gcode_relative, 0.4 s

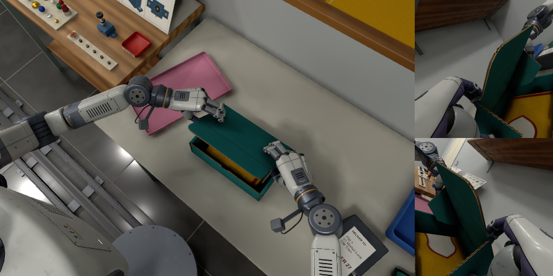R 522 -235 943, 27 52 -81, 55 61 57, 57, tips 15 10 124, 24 82 125, 6 82 126, -10 40 66, -21 39 60. L 539 -26 946, 18 -56 -81, -45 69 -57, 47, tips 15 -15 124, 24 -79 125, 6 -76 125, -10 -40 60, -21 -40 55. Base. Camera 224 -277 1760, 29 26 -92, 56 -83 -6

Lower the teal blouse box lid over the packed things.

T1 G91 G1 X-4.1 Y2.6 Z-13.4 A-11.6 B-8.6 C7.8 S42.0
T1 M100 (thumb) 0.0 1.2 1.0
T1 M100 (index) 0.9 -0.6 0.9
T2 G91 G1 X-4.5 Y-0.8 Z-13.3 A10.0 B-10.7 C-7.9 S47.1
T2 M100 (thumb) 0.4 3.0 0.2
T2 M100 (index) 0.2 -1.1 0.1
T2 M100 (middle) 0.0 -1.6 0.0
T2 M100 (ring) 0.1 -0.9 1.6
T2 M100 (little) -0.4 0.1 1.1
